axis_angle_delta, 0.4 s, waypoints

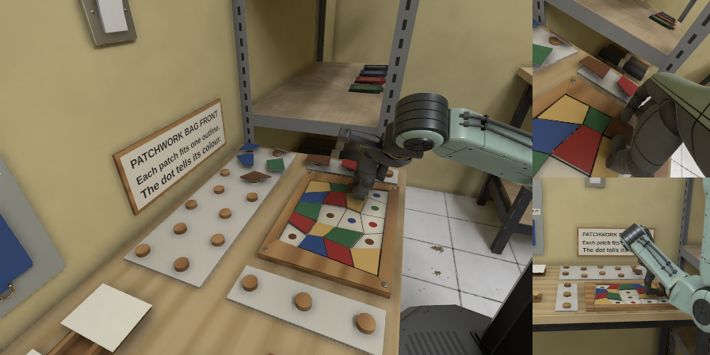R 408 -143 5, 20 -9 -98, -30 -95 3, 15, tips 22 32 129, 23 78 131, 8 54 75, -14 52 67. Base. Camera 606 403 384, 2 -85 -53, -100 1 -4

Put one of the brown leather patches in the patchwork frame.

position: 0.0 0.0 -0.2; rotation: 0.07 0.15 -0.99 0.4; gripper: 0.0; thumb: 0.0 0.7 -0.3; index: 0.1 -0.9 -0.4; middle: 0.0 0.0 0.1; ring: 0.0 -0.1 0.0
base: 0.0 0.0 0.1
